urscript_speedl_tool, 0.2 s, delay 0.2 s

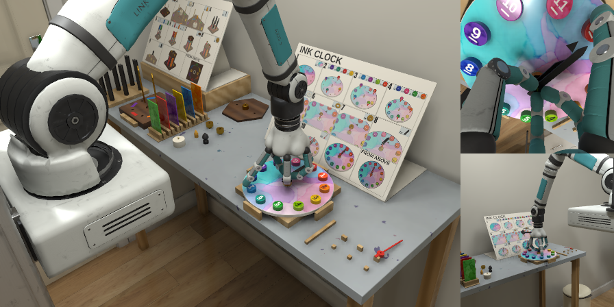R 94 672 891, 0 100 0, 48 0 -87, 10, tips 0 -12 132, 94 -31 143, 7 11 132, -8 11 133, -100 -33 140. Base. Camera 721, -4 55 83, 100 7 0

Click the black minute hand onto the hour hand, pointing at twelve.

speedl(in_tool([-0.002, 0.000, -0.001, 0.00, 0.00, 0.00]), a=5)
rq_move(232)
set_thumb([0.000, -0.010, 0.001])
set_index([0.000, 0.000, 0.000])
set_middle([0.008, 0.010, 0.002])
set_ring([-0.007, 0.011, -0.001])
set_little([0.010, 0.001, 0.004])
set_base([0.000, 0.000, 0.00])
